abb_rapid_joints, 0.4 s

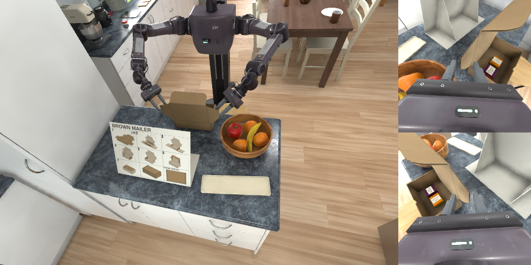R joints 110 44 -121 72 -19 34 -90, 723 -177 1073, 47 67 -58, 81 -58 0, 40. L joints 107 44 -115 73 -23 31 -92, 722 159 1074, 48 -67 -57, -81 -58 0, 40. Torso joints 707. Base. Camera 1468 332 1885, -57 -24 -79, -23 96 -13
T_ROB_R: MoveAbsJ [110.4,43.9,-121.1,71.7,-18.7,33.9,-89.8], vmax, fine, tool0;
T_ROB_R: g_MoveTo 39.9;
T_ROB_L: MoveAbsJ [107.5,43.9,-115.0,72.8,-23.1,30.8,-92.2], vmax, fine, tool0;
T_ROB_L: g_MoveTo 40.0;
Set_torso [707.2];
Set_base [0.0,0.0,0.0];

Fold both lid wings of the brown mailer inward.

T_ROB_R: MoveAbsJ [109.8,45.9,-118.6,82.5,-20.3,14.0,-81.4], vmax, fine, tool0;
T_ROB_R: g_MoveTo 26.9;
T_ROB_L: MoveAbsJ [106.1,44.6,-112.5,81.3,-24.0,13.1,-83.4], vmax, fine, tool0;
T_ROB_L: g_MoveTo 27.0;
Set_base [0.1,-0.1,0.0];
